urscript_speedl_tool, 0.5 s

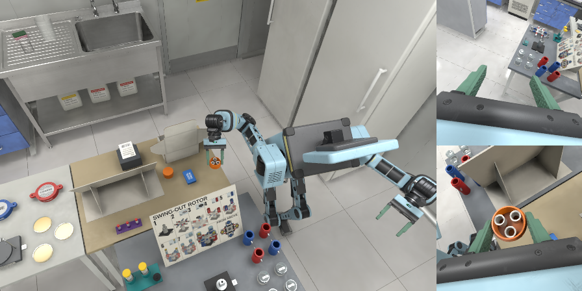R 40 1229 874, 5 74 -67, -100 0 -8, 59. L 742 1109 499, -68 49 -55, -63 0 78, 81. Base. Camera 1483, 4 78 62, 100 -5 0

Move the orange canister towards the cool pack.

speedl(in_tool([-0.048, 0.101, 0.106, -0.26, 0.00, 0.30]), a=5) # right
rq_move(148) # right
speedl(in_tool([0.000, 0.000, 0.000, 0.00, 0.00, 0.00]), a=5) # left
rq_move(67) # left
set_base([0.000, 0.000, 0.000])
